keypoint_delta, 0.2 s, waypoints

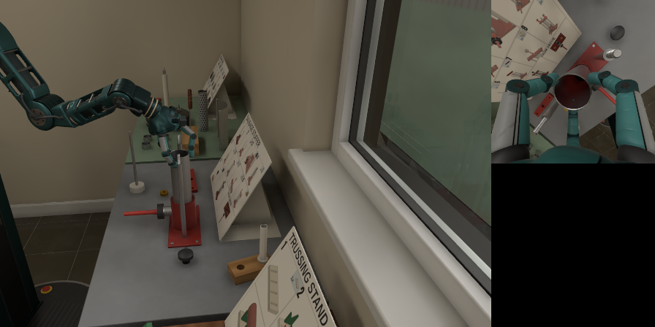R -191 520 1069, 32 95 -3, -90 29 -31, 54, tips 0 -34 152, 31 18 152, -31 18 152. Base. Camera 766, 0 45 89, 100 -1 0

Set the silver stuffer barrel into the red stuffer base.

R500500500486505496513496505t500504499i494497498m506498498 B500500500
